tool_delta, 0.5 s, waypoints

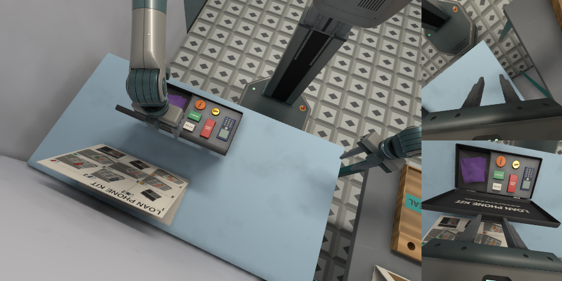R -125 656 253, 0 100 0, 92 0 -40, 60. L 556 779 177, -7 100 0, 63 4 -77, 44. Base. Camera 903, 3 95 31, 100 -3 0

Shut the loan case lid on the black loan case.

R552500490500496500497 L500500500500500500500 B500500500
